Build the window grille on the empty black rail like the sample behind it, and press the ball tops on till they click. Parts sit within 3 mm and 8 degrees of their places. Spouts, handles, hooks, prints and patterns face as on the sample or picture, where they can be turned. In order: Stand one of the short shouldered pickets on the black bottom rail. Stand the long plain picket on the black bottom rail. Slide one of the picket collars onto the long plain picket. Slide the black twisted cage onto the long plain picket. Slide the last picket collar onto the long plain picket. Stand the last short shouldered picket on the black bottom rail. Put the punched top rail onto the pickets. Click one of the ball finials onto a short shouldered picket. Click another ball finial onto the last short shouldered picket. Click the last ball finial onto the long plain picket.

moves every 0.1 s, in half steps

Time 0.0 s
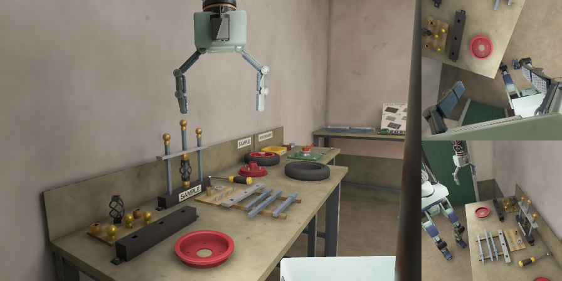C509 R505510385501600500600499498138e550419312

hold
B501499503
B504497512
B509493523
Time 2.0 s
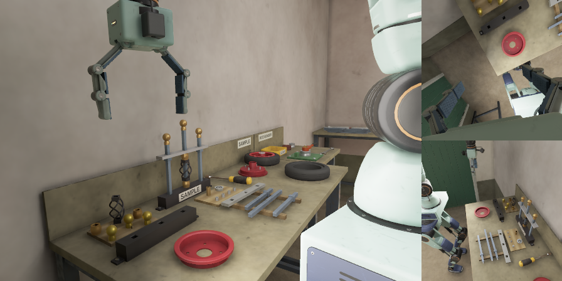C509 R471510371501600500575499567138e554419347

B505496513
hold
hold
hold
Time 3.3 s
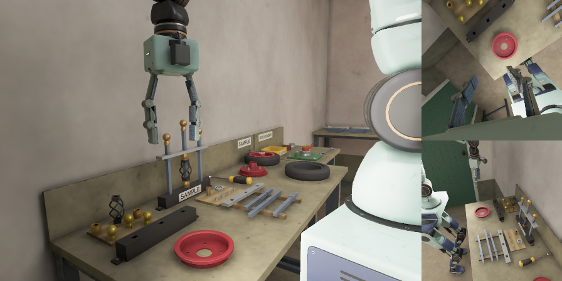C509 R483521388500600493586503550070e554419351

R550546578494528500460
R552548577493528501469
R553546578492528499500
R550546578493528498500
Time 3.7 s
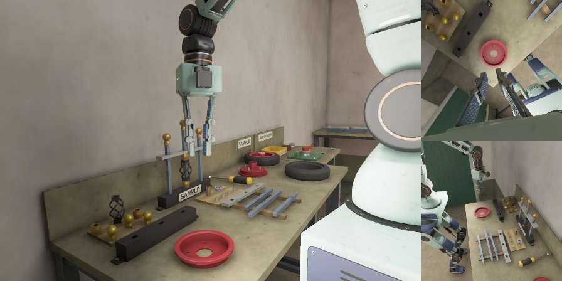C509 R494531405499599487595505530025e550421358

R549548579494530500500
R550546578494530500500
R550546578493528498500
R552548579493528498500
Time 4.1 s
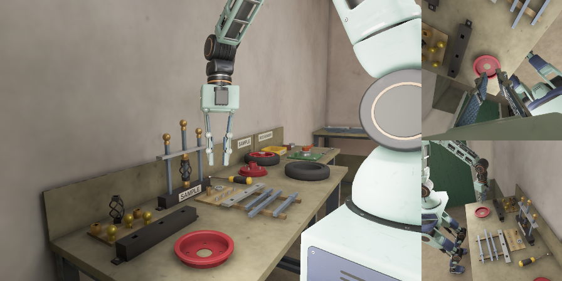C509 R505542423496598482600506508025e544425370

R550546578493528501500
R550546578494530500500
R552546579493530498500
R552548579493530498500
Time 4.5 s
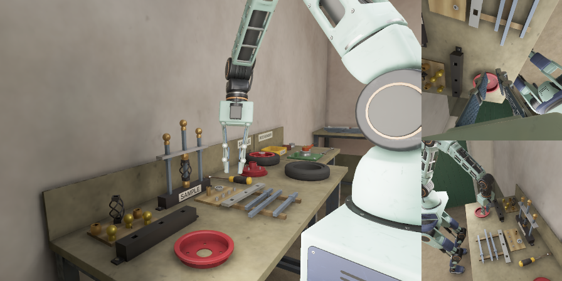C509 R516552440492597477599505485025e541433386

R552548579494528500500
R550546578494528500500
R550546578494528500500
R550546578494528500500
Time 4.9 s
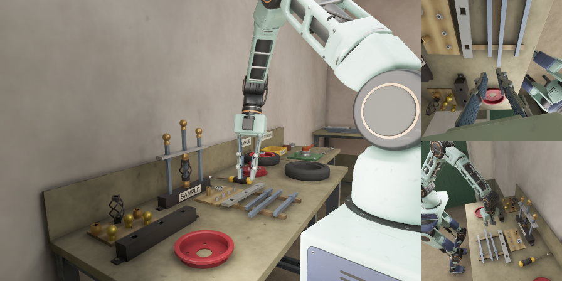C509 R528563457487595473593503464025e541445403

R552546579494526500500
R545542572494524500500
R540540563496522501500
R530530548497516500500
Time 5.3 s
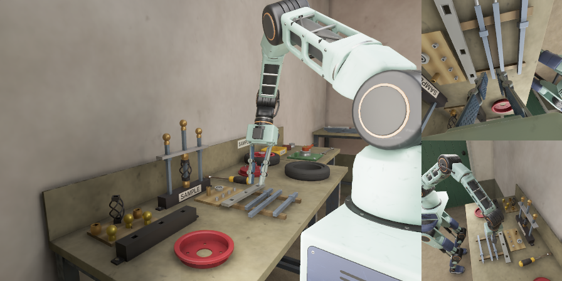C509 R538572473482594471585500447025e546461417

R522518532499510498500
R509508516
R502502506503502500500
hold
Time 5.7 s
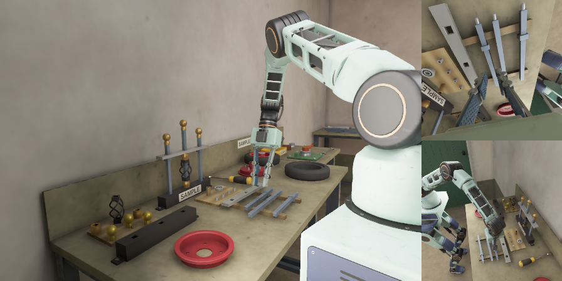C509 R541575477481594471582499443025e548465421

R499500498
R499502498
R501516502
R504532505
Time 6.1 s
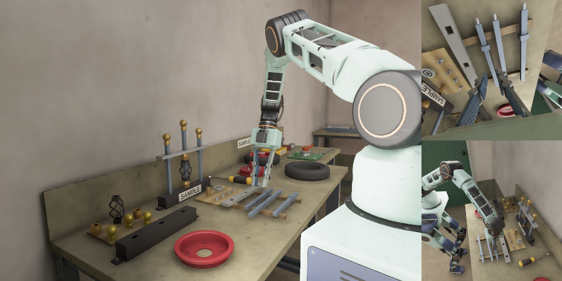C509 R541576477481594472582500443025e548466421

R504542507
R502544506502500499500
R503542503
R501532502
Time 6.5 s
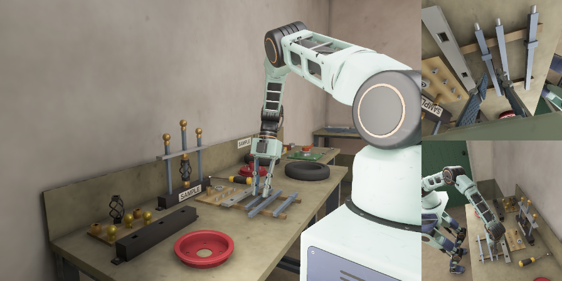C509 R542586478481594472582499443025e548471424

R501516502
R502504499
hold
R500500500500500500475
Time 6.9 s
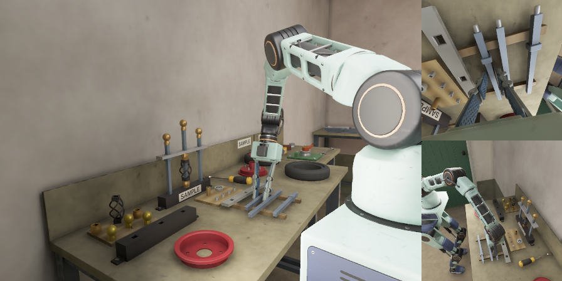C509 R542588478481594472582499443025e549472424

hold
hold
hold
hold
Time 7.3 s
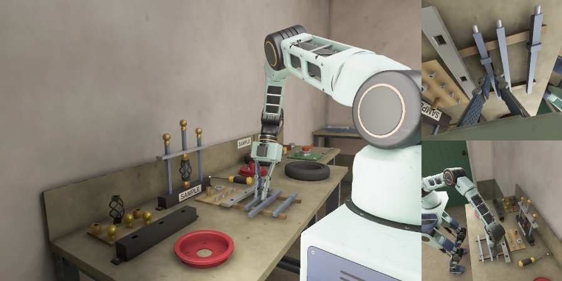C509 R542588478481594472582499443012e549473424

hold
hold
hold
hold
hold
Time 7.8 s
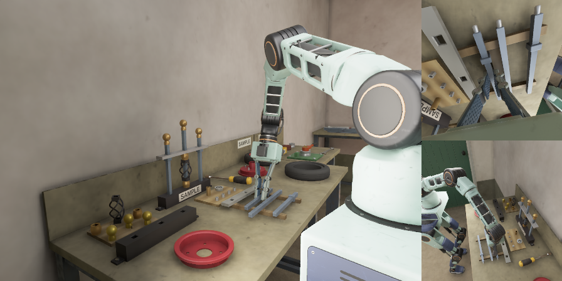C509 R542588478481594472582499443011e549473424

R500482500
R496460498502500499500
R479442494510500494500
R461436488520500486500e445426442
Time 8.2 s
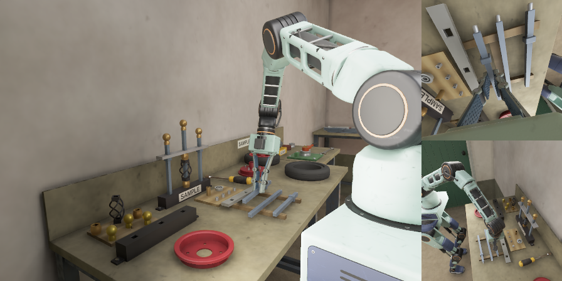C509 R539579478484596477582500443011e547466421

R445444484526500481500
R438456482529500478500
R438462482529500478500
R439462484530500480500
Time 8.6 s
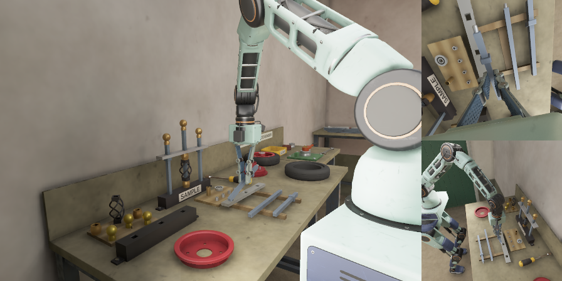C509 R526570474501600499582499443011e531451403

R438462482530500480500
R436462481529500478500
R439464481529500478500
R439466478532500478500
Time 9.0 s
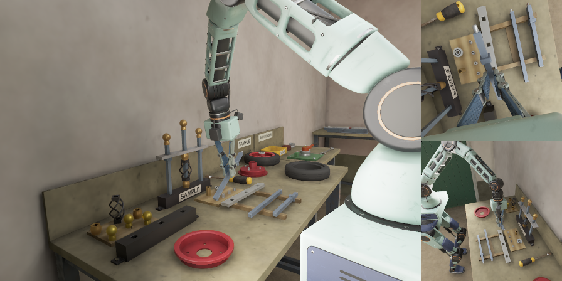C509 R512562470517596523582499443011e517446384

R440470472532500478500
R439470471532500478500
R442472468529500478500
R443476464529500478500
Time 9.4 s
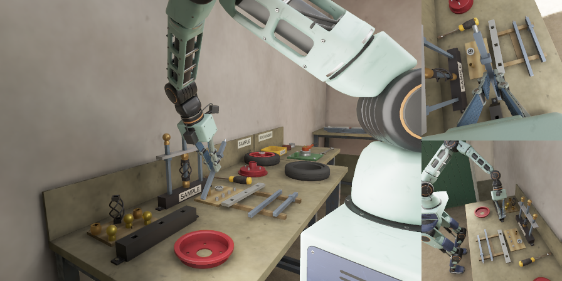C509 R499556464531584544582500443011e501451362

R444478461532500478500
R444480456532500478500
R447484450532500478500
R450486448532500478500
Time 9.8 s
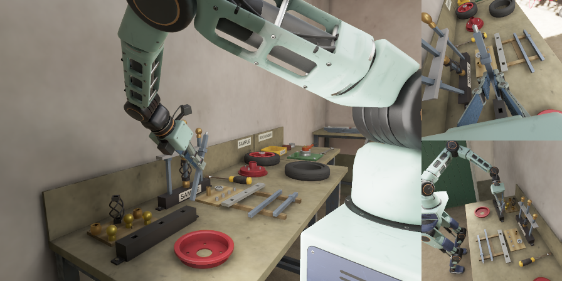C509 R487552454543565563582500443011e489466339

R452490446532500478500
R453492445532500478500
R456496448527500480500e487596429
R460500453524500482500e492590447
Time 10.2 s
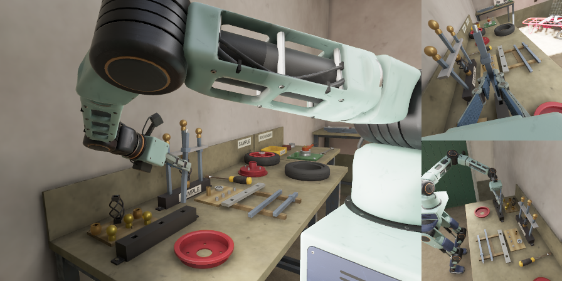C509 R477551442551542575582500443011e484487321

R473510468518500487500e495566470
R486516480509500492500
R496512493505500496500
R499504498
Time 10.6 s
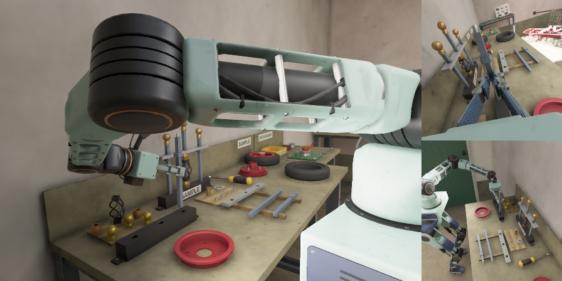C509 R474554438553533578582500443011e484497316

hold
hold
R505500506
R508500509500502500500
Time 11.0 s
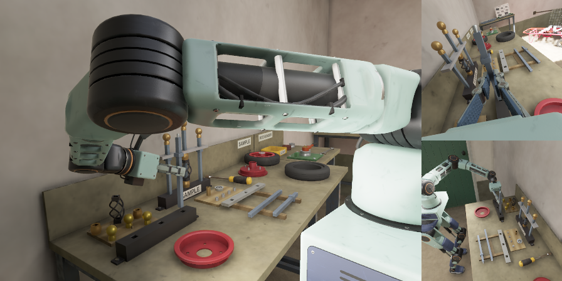C509 R475554439553533578582500443011e484497317

R506500508
hold
hold
R500508500
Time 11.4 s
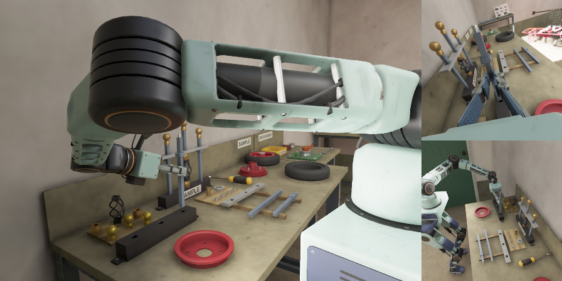C509 R475554440554534577582500443011e483497317

R501518502
R500520500
R500518500
R500526500
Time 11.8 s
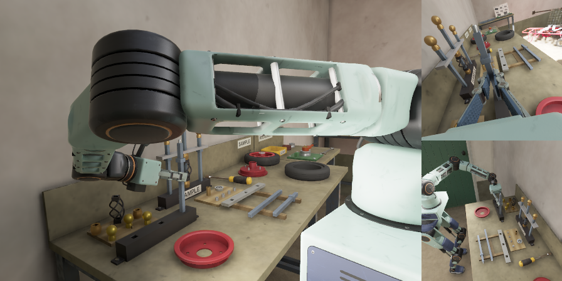C509 R475559440554534577582500443011e483500318

R500534500
R500530500
R499522498
R499512498
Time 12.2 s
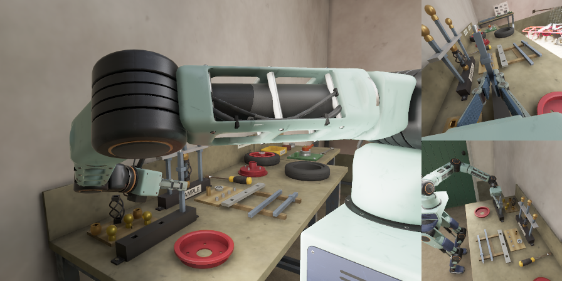C509 R475565440554534577582500443011e482504319

hold
hold
R500500500498500501518
hold
hold
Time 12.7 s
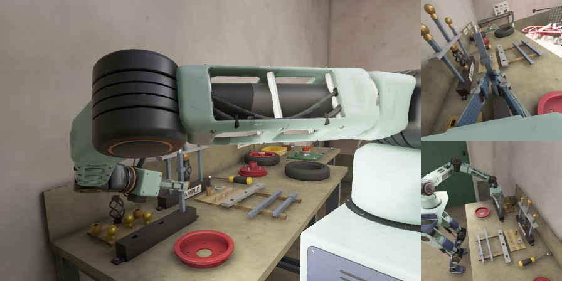C509 R475565440554534577582500443021e482504319

hold
hold
hold
R496498493
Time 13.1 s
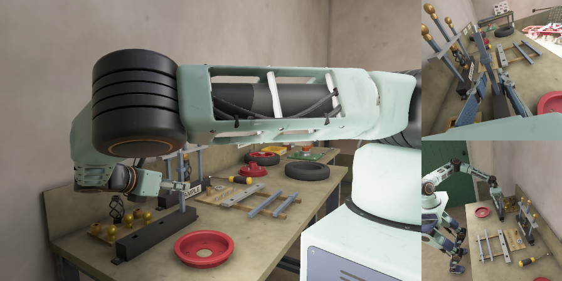C509 R475565440554534577582500443029e482504319

R485492479
R472486458
R464480439498500501500
R485482439490500506500
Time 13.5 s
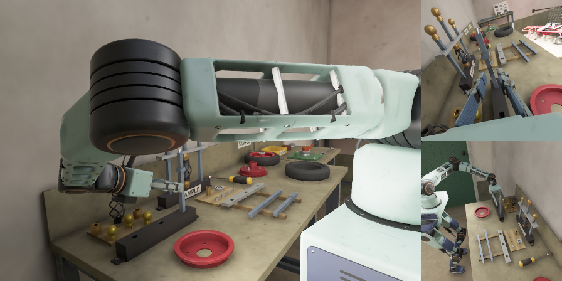C509 R470562431553535577582500443029e484502315

R526490454479502515500
R561500477471502519500
R574508500470500520500
R574510516468500522497
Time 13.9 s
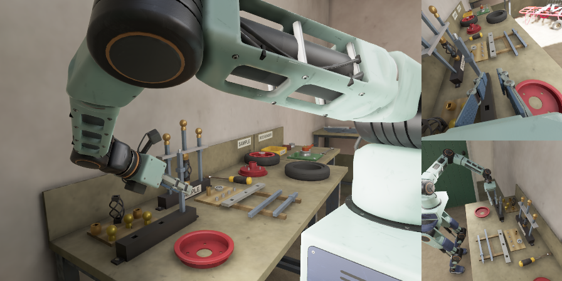C509 R480562426548555569582500443029e489482311

R569510525468502522500
R567510532468500522500
R565510537470500520500
R566508538470500520500
